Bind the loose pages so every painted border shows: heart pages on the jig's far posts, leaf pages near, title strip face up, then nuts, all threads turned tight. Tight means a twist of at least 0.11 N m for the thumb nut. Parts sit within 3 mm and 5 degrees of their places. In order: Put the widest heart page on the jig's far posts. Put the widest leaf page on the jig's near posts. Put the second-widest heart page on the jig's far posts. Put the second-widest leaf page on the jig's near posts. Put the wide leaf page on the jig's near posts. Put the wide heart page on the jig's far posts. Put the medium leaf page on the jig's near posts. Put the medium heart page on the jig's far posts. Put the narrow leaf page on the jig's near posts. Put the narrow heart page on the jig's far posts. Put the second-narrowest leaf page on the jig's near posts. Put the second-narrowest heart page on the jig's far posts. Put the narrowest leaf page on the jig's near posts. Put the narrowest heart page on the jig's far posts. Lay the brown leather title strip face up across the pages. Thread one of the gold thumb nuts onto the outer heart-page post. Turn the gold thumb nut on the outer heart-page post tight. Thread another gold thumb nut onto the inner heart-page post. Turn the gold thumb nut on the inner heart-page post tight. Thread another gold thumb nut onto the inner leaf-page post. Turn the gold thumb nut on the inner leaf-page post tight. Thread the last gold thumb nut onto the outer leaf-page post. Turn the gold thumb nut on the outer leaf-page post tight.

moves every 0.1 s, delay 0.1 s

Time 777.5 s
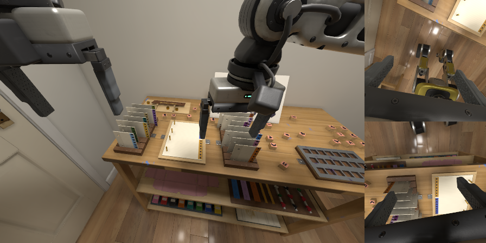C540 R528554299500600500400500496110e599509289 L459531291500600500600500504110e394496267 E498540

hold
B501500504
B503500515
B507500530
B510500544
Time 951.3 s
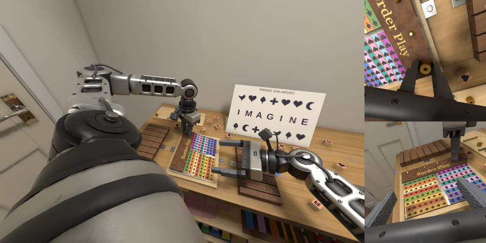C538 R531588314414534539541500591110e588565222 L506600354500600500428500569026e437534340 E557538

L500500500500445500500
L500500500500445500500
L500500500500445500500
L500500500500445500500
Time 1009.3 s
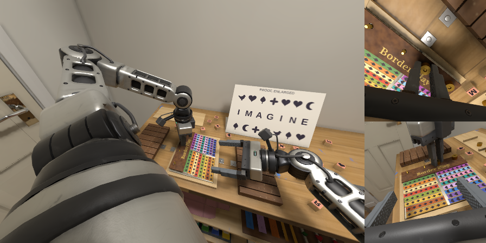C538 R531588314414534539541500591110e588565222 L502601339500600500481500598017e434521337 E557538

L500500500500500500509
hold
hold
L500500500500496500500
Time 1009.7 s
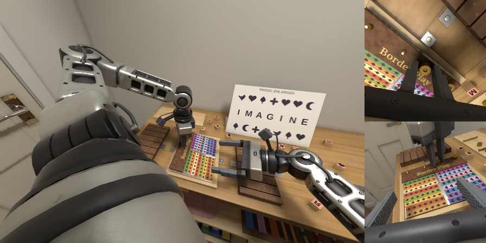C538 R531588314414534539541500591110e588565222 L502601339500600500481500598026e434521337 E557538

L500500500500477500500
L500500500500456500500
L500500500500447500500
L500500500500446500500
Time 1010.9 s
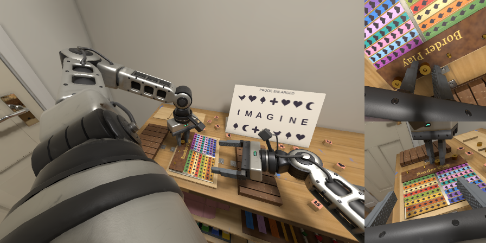C538 R531588314414534539541500591110e588565222 L502601339500600500419500441026e433523337 E557538

L500500500500445500500
L500500500500445500500
L500500500500445500500
L500500500500445500500
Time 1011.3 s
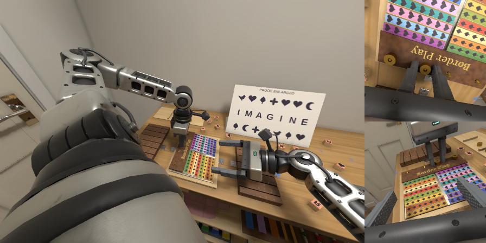C538 R531588314414534539541500591110e588565222 L502601340500600500490500401026e433523337 E557538

L500500500500445500500
L500500500500446500500
L500500500500446500500
L500500500500445500500
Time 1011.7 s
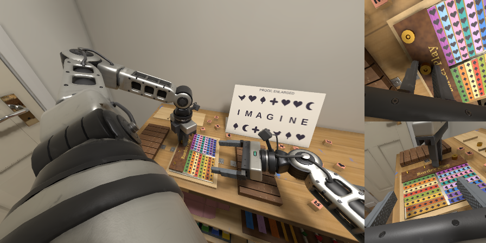C538 R531588314414534539541500591110e588565222 L502601340500600500567500425026e433523337 E557538

L500500500500445500500
L500500500500445500500
L500500500500445500500
L500500500500445500500
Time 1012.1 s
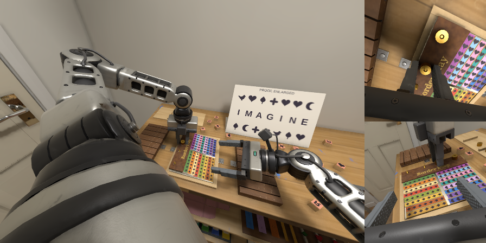C538 R531588314414534539541500591110e588565222 L502601340500600500600500499026e433523337 E557538

L500500500501445500500
L500500500501445500500
L501500500500445500500
L500500500500449500500
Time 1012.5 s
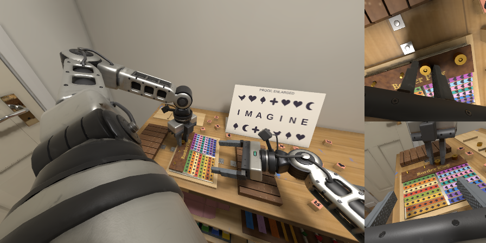C538 R531588314414534539541500591110e588565222 L502601340500600500567500574026e433523337 E557538

L500500500500468500500
hold
hold
hold
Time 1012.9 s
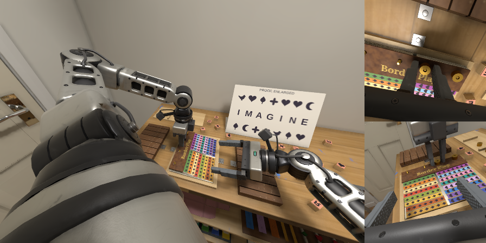C538 R531588314414534539541500591110e588565222 L502601340500600500524500597026e433523337 E557538

L500500500500500500482
hold
hold
hold
L500500500500512500500
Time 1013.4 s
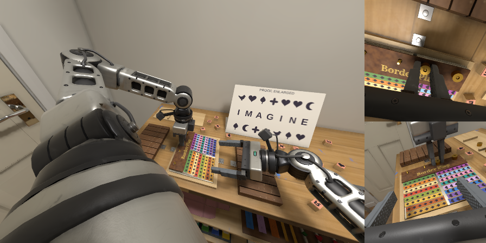C538 R531588314414534539541500591110e588565222 L502601339500600500524500597018e433523337 E557538

L500500500500532500500
L500500500500546500500
L500500500500551499500
L500500500500551499500
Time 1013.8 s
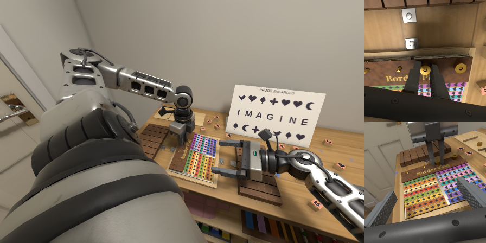C538 R531588314414534539541500591110e588565222 L502601339500600500561500579018e433523337 E557538

L500500500500551500500
L500500500500551500500
L500500500500551500500
L500500500500551500500
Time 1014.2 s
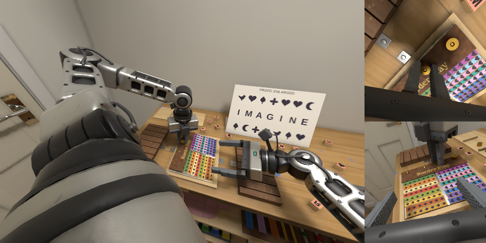C538 R531588314414534539541500591110e588565222 L502601340500600500599500513018e433523337 E557538

L500500500500551500500
L500500500500551500500
L500500500500551500500
L499500500500551500500
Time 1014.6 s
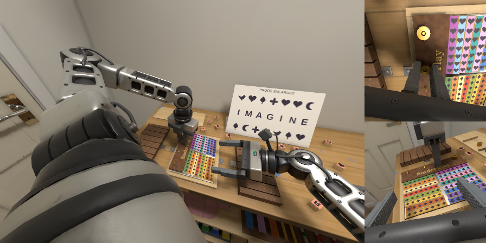C538 R531588314414534539541500591110e588565222 L502601340500600500580500440018e433523337 E557538

L499500500500551500500
L499500500500551500500
L499500500500551500500
L499500500500551500500
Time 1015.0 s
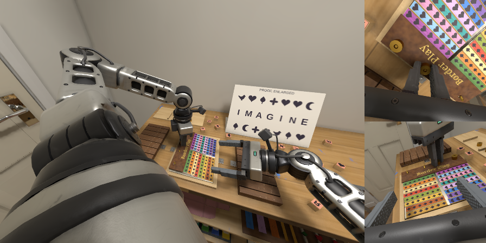C538 R531588314414534539541500591110e588565222 L502601339500600500515500401018e433523337 E557538

L499500500500551500500
L499500501500551500500
L499500501500551500500
L499500501501551500500
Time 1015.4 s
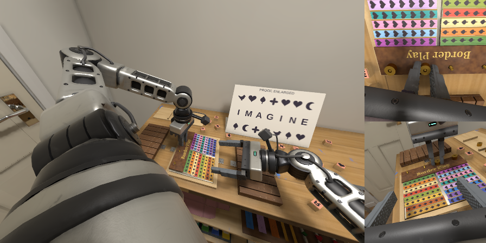C538 R531588314414534539541500591110e588565222 L502601339500600499441500419018e434522337 E557538

L500501501501551500500
L500501500500551500500
L500500499500551500500
L500500499500551500500
